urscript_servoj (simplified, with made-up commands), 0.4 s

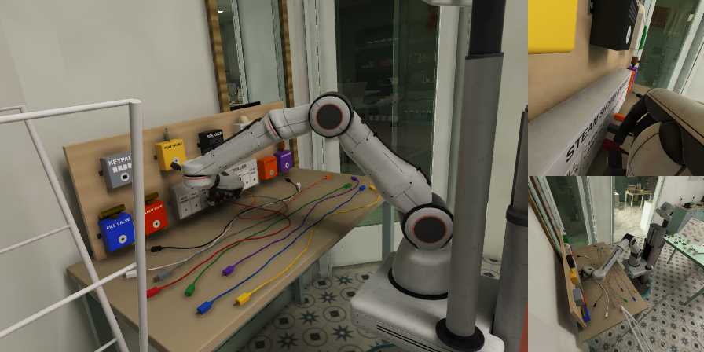R joints -26 32 84 -87 91 115, 745 85 48, 44 -22 -87, 3 -97 26, 1, tips 24 50 154, 26 82 156, 9 64 89, -14 62 79, -31 60 72. Torso joints 326. Base. Camera -161 821 485, 65 -70 -30, -75 -65 -10
servoj([-0.4516, 0.5614, 1.4579, -1.5208, 1.5849, 2.0085])
rq_move(252)
set_thumb([0.024, 0.050, 0.154])
set_index([0.026, 0.082, 0.156])
set_middle([0.009, 0.064, 0.089])
set_ring([-0.014, 0.062, 0.079])
set_little([-0.031, 0.060, 0.072])
set_torso([0.326])
set_base([0.000, 0.000, 0.0000])

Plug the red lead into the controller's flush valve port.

servoj([-0.4443, 0.5919, 1.4093, -1.5209, 1.5873, 1.9862])
rq_move(255)
set_thumb([0.028, 0.070, 0.145])
set_index([0.030, 0.063, 0.145])
set_ring([-0.015, 0.062, 0.078])
set_little([-0.030, 0.060, 0.073])
